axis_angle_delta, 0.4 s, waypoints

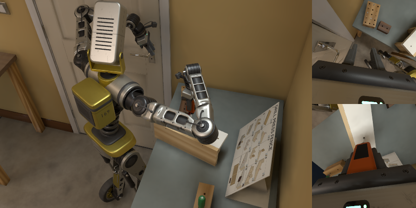R 276 -285 292, 0 0 -100, 97 25 0, 42. L 405 127 315, 30 -31 -90, -71 -71 1, 36. Base. Camera -538 -1006 1445, 44 53 -73, 73 -68 -5

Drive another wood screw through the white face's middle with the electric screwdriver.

right position: 0.0 0.0 -1.2; rotation: -0.14 0.68 -0.72 0.8; gripper: 3.2
left position: 0.2 -0.1 -0.1; rotation: 0.07 0.98 -0.19 0.4
base: -0.1 0.0 0.0
